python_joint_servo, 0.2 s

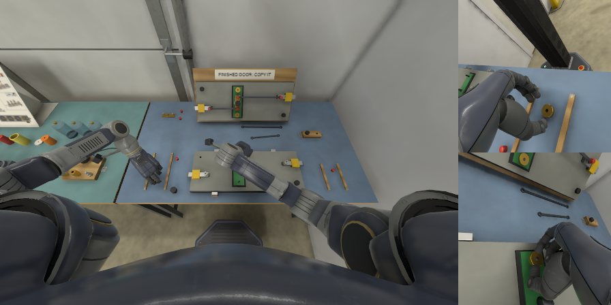R joints 10 24 -66 88 -15 -97 86, 447 -42 41, 0 -1 -100, 84 -54 0, 8, tips 13 31 107, 18 63 108, 7 45 63, -10 43 56, -22 42 51. L joints 67 72 -113 73 108 -86 -131, 347 336 45, 0 0 -100, 71 70 0, 37, tips 15 -21 124, 24 -73 125, 7 -73 125, -10 -40 66, -21 -39 60. Torso joints 698. Base. Head 0 60. Camera 100 3 692, 50 0 -87, 0 -100 0
right.servo_j([0.171, 0.420, -1.160, 1.539, -0.267, -1.687, 1.498])
right.gripper.move(0.008)
right.move_thumb(0.013, 0.031, 0.107)
right.move_index(0.018, 0.063, 0.108)
right.move_middle(0.007, 0.045, 0.063)
right.move_ring(-0.010, 0.043, 0.056)
right.move_little(-0.022, 0.042, 0.051)
left.servo_j([1.172, 1.253, -1.964, 1.280, 1.883, -1.508, -2.278])
left.gripper.move(0.037)
left.move_thumb(0.015, -0.021, 0.124)
left.move_index(0.024, -0.073, 0.125)
left.move_middle(0.007, -0.073, 0.125)
left.move_ring(-0.010, -0.040, 0.066)
left.move_little(-0.021, -0.039, 0.060)
torso.move(0.698)
base.move(0.000, 0.000, 0.000)
head.move(0.001, 1.049)

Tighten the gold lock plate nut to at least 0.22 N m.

right.servo_j([0.191, 0.411, -1.170, 1.549, -0.275, -1.673, 1.475])
right.gripper.move(0.010)
right.move_thumb(0.012, 0.029, 0.107)
right.move_index(0.019, 0.065, 0.108)
right.move_middle(0.007, 0.044, 0.063)
right.move_ring(-0.011, 0.043, 0.056)
right.move_little(-0.022, 0.042, 0.050)
left.servo_j([1.170, 1.253, -1.963, 1.278, 1.883, -1.508, -2.278])
left.move_middle(0.007, -0.073, 0.126)
left.move_little(-0.021, -0.039, 0.059)
head.move(0.002, 1.047)
